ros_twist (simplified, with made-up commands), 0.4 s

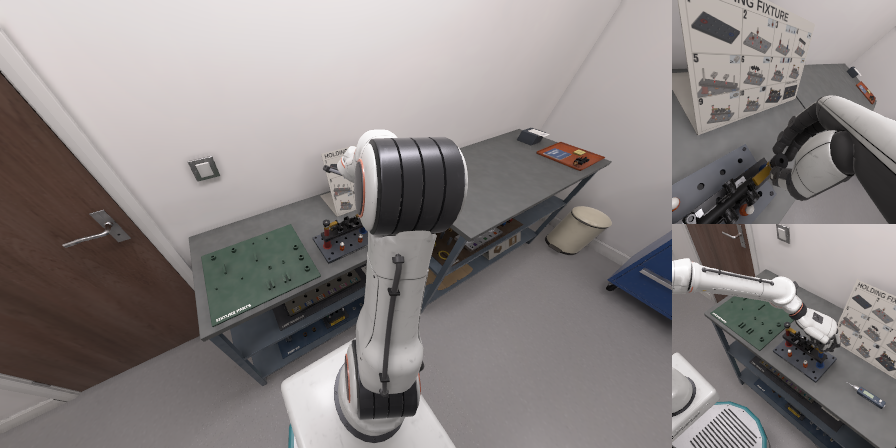R 567 -316 161, -2 -2 -100, 47 -88 1, 19, tips 20 48 176, 33 87 177, 8 88 177, -15 61 80, -32 60 72. Base. Head -28 45. Camera 13 116 745, 63 -34 -70, -47 -88 0

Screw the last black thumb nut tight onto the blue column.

twist: {linear: {x: 0.004, y: -0.003, z: 0.000}, angular: {x: -0.01, y: 0.01, z: -1.65}}
gripper: {position: 0.004}
thumb: {thumb_x: 0.000, thumb_y: 0.000, thumb_z: 0.000}
index: {index_x: 0.000, index_y: 0.000, index_z: 0.000}
middle: {middle_x: 0.000, middle_y: 0.000, middle_z: 0.000}
ring: {ring_x: 0.000, ring_y: 0.000, ring_z: 0.000}
little: {little_x: 0.000, little_y: 0.000, little_z: 0.000}
cmd_vel: {linear: {x: 0.000, y: 0.000}, angular: {z: 0.000}}
head: {pan: 0.00, tilt: 0.00}
